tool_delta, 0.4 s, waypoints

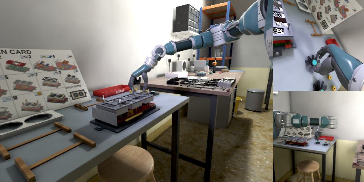R 9 166 773, 0 100 0, -100 0 -3, 35, tips 15 22 125, 24 72 125, 6 72 125, -10 40 67, -21 39 60. Base. Camera 213, -1 22 98, 100 3 0

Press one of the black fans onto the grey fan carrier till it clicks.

R500500517501501500500t500500500i500500499m500501500r500500500l500500500
